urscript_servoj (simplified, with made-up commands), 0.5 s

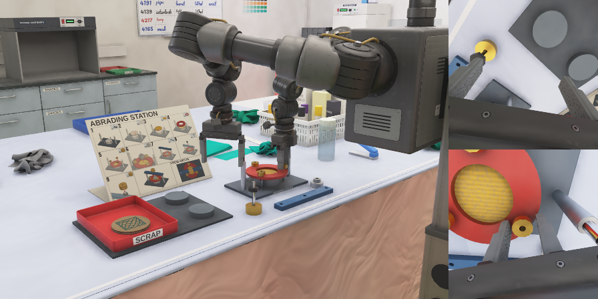R joints 95 4 -128 81 -53 10 -25, 556 -96 76, 0 0 -100, 23 -97 0, 37. L joints 104 29 -119 104 -66 7 99, 519 233 172, 0 0 -100, 90 44 0, 110. Torso joints 792. Base. Camera -500 1137 596, 72 -64 -28, -67 -74 -2
right: servoj([1.6580, 0.0762, -2.2345, 1.4116, -0.9277, 0.1827, -0.4365])
right: rq_move(170)
left: servoj([1.8216, 0.5043, -2.0795, 1.8112, -1.1485, 0.1199, 1.7324])
left: rq_move(0)
set_torso([0.792])
set_base([0.000, 0.000, 0.0000])

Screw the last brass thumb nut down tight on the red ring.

right: servoj([1.6734, 0.0714, -2.2498, 1.4195, -0.9151, 0.1978, -1.6221])
left: servoj([1.8292, 0.5057, -2.0766, 1.8146, -1.1537, 0.1265, 1.7341])
set_torso([0.788])
set_base([0.000, 0.000, -0.0004])
